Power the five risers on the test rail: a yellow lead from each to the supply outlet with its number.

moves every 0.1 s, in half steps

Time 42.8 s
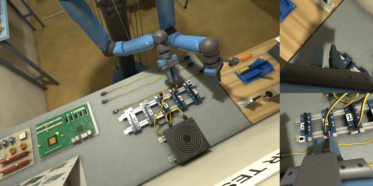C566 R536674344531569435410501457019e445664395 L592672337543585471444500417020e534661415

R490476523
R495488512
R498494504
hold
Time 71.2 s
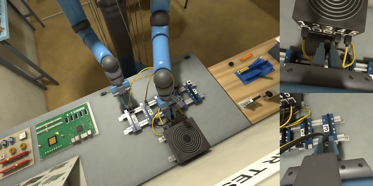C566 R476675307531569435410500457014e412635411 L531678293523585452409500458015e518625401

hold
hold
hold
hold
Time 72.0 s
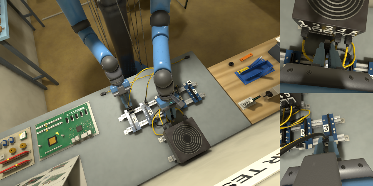C566 R476675307531569435410500457014e412635411 L531678293523585452409500458015e518625401

R500512500498502500500 L507500489
R502518500 L510498485
R502520500498500498500 L512498483500502500500
R500518500 L510498483
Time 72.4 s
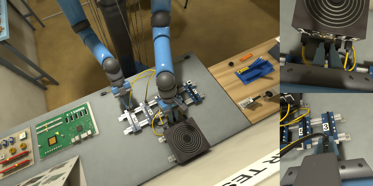C566 R477679307531568434409501458014e412635411 L533678289522585452409500458015e519623398

R498516500 L507500487
R500514498 L507500487
R500516500504500502500 L508498485498500500500
R500522500 L508500481496500500500
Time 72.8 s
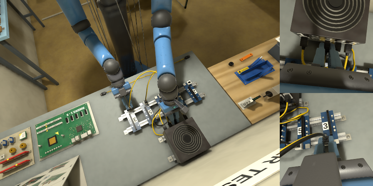C566 R477681307532568433409500458014e412635411 L534679287522585452409500459015e519621395

R500528498506500503500 L513500475
R500530498 L513502473496500498500
R500532498 L513502471494500497500
R500528498
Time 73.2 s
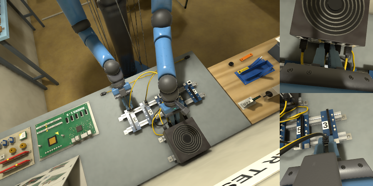C566 R477682307532567433409501458014e413635410 L534679286522585452409500458015e520620393

R500524498
R500516500506500503500 L505500487498500500500
R500508500504500502500 L503500494500500500500
R500502500502500502500 L500500500
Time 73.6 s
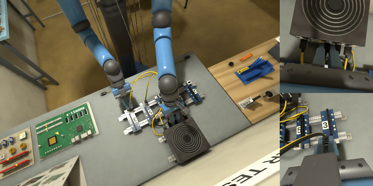C566 R477682307532568433409501458014e412635411 L534679286522585452409500458015e520620393

R500498500 L500500504
R500496498
hold
hold
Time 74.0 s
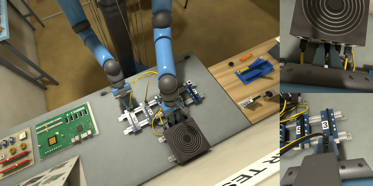C566 R477682307531568434409500458014e412635411 L534679286522585452409500458015e520621394

R500496498500500500510 L500500504500500500510
R500496500498500500505 L500500504500500500505
hold
hold
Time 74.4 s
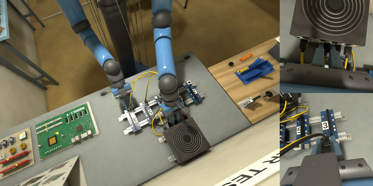C566 R477682307531568434409500457019e412635411 L534679286522585452409500458023e520621394

hold
hold
hold
hold
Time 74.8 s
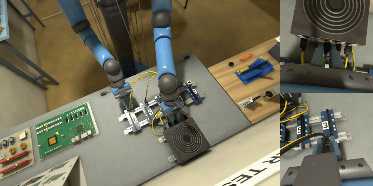C566 R477682307531568434409500458019e412635411 L534679287522585452409500458020e519621395

R497494506 L498492504
R493486513 L495482510
R489476525 L492468519
R484466535502500502500 L491454529502498500500
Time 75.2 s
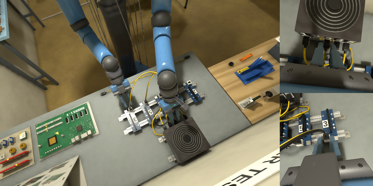C566 R475678311531568434410500457019e410634413 L533673290522585452409500458020e519623397

R480458536501496508500 L493448544504492500500
R478454534500490518500 L500446556504484500500
R479452526503482532500 L512452574506472503500
R480450520503474545500 L521460589508464503500
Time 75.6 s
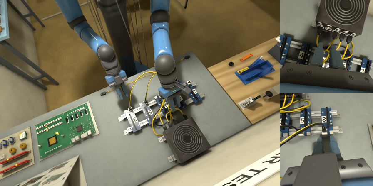C566 R470667318525574438416484448019e406633417 L534662304528587459417500444020e518627405

R478452516505470549500 L528474599510458501500
R476460516509468551500 L531486608510454499500
R470472519508468553500 L532498612508450499500
R463488524511466551500 L534508616506450497500
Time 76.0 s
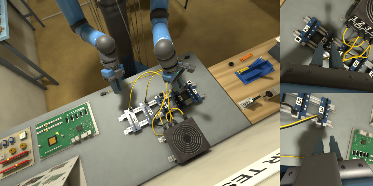C566 R464660322508584446443460429019e409634412 L541660328539589476441504419020e518631416

R457504530513466550500 L535512620507450495500
R450514533515466550500 L535512622505448492500
R450520535517466548500 L533512620503448490500
R452522533519466546500 L533512620501448488500
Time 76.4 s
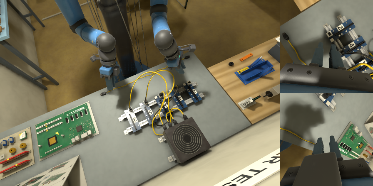C566 R453663330489589456481455413019e409634412 L548662355550587495476508403020e518635432

R457530530523464545500 L534518616499448486500
R461538524525464545500 L532528612500450484500
R468546521527464545500 L529546604498450482500
R474554519530466543500 L526560593496450479500
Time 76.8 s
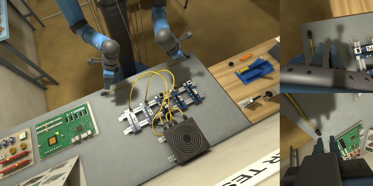C566 R445672335468589468520474406019e409634411 L555670379559580515515507401020e518636447

R478554516530468539500 L521564583496456479500
R483546512529472533500 L517562570498462482500
R487534509522480524500 L513548552498472486500
R491520505514488516500 L509530529497482490500
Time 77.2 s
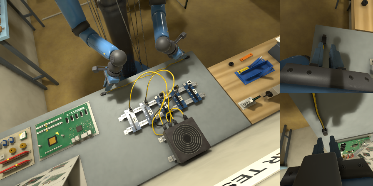C566 R441682337453585477541498409019e412635407 L558682392563572529540501409020e518635455

R496510504507494507500 L504514515
hold
hold
hold
R494508497500500500507 L504508502500500500507
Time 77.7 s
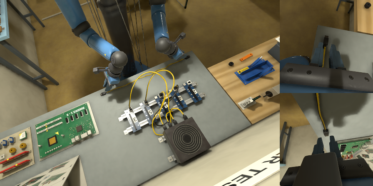C566 R441682338452585478542501409019e413635407 L559683393563572530542500409020e518635456

R486518497498500500500 L512516505
R480530496 L519526510
R479536494 L523532512500498502500
R479534492 L523532512
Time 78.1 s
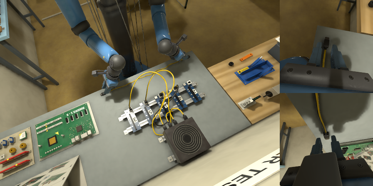C566 R437689337452585478542500409026e412635408 L562689395562572530543501410027e517635456

R483528492 L521526508
R489522493 L515518506
R492514495 L512512505
hold
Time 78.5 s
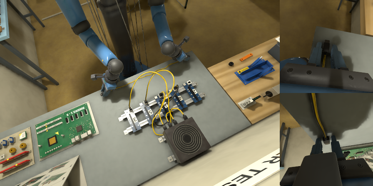C566 R434694335452585478542500409026e412635409 L566693397562572530543501410027e516635456

hold
R500500500
hold
R500500500500500500473 L500500500500500500473
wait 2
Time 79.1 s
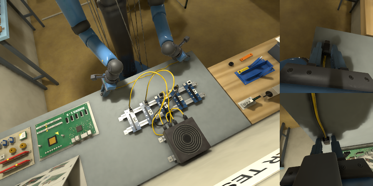C566 R434694335452585478542500409026e412635409 L566693397562572530543501410027e516635456

hold
hold
hold
hold
hold
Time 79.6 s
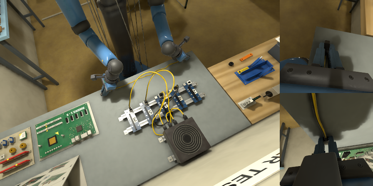C566 R434694335452585478542500409014e412635409 L566693397562572530543501410015e516635456

R500488500 L500488500
R502474502500498500500 L498474500498500500500
R502452502500496500500 L496452500494498499500
R504428502500492498500 L494432499488496501500
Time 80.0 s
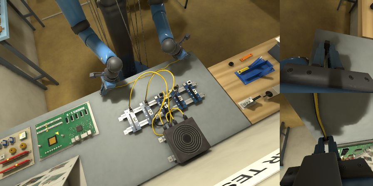C566 R434688335452585477544500410014e411635410 L566687397562573529544498410015e516635458

R508406503500484498500 L490414495476490503500
R510392503500474498500 L489402493461482504500
R512384503498468496500 L487396493453476507500
R514380501494462495500 L485394488447474508500
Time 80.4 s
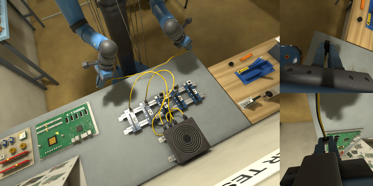C566 R437665336460586468559498419014e409634412 L563666395556581515555477420015e514634463

R516384498488458497500 L486400484447472510500
R523390494484458496500 L489410475446470512500
R542412486486460497500 L491434451446470514500
R563438477492462497500 L494460427448470517500
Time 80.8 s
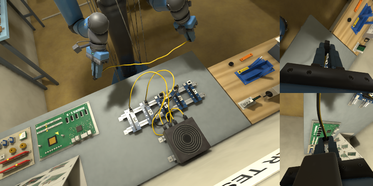C566 R442641335476583450581489442014e408634411 L560647389548587491573455449015e513634461

R588468463498466500500 L500486405450468519500
R607492455502468500500 L503506392447466523500
R616502452506468503500 L503528396447466525500
R616502452508470503500 L500544407449466525500
